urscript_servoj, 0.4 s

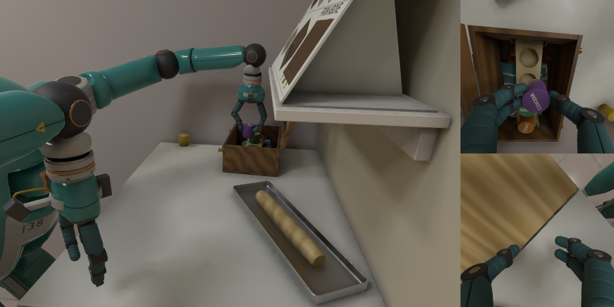R joints 112 82 -65 132 107 -92 -61, 379 -196 934, 1 0 -100, -76 65 0, 56, tips 0 -37 145, 12 36 147, -12 35 146. L joints 111 88 -76 71 98 -100 10, 544 492 954, -5 5 -100, -100 -1 5, 32, tips 0 25 145, 12 -24 146, -12 -26 146. Torso joints 378. Base. Camera 648 -545 1269, -15 92 -37, 99 17 2
servoj([1.9599, 1.4287, -1.1320, 2.3121, 1.8686, -1.6039, -1.0695]) # right
rq_move(142) # right
set_thumb([0.000, -0.037, 0.145]) # right
set_index([0.012, 0.036, 0.147]) # right
set_middle([-0.012, 0.035, 0.146]) # right
servoj([1.9401, 1.5399, -1.3197, 1.2433, 1.7189, -1.7384, 0.1697]) # left
rq_move(190) # left
set_thumb([0.000, 0.025, 0.145]) # left
set_index([0.012, -0.024, 0.146]) # left
set_middle([-0.012, -0.026, 0.146]) # left
set_torso([0.378])
set_base([0.000, 0.000, 0.0000])

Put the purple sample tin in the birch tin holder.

servoj([1.9589, 1.4298, -1.1321, 2.3110, 1.8688, -1.6029, -1.0717]) # right
rq_move(141) # right
set_index([0.012, 0.037, 0.147]) # right
set_middle([-0.012, 0.036, 0.146]) # right
servoj([1.8973, 1.4864, -1.3235, 1.1761, 1.6959, -1.6862, 0.1348]) # left
rq_move(220) # left
set_thumb([0.000, 0.014, 0.141]) # left
set_index([0.012, -0.017, 0.144]) # left
set_middle([-0.012, -0.015, 0.143]) # left
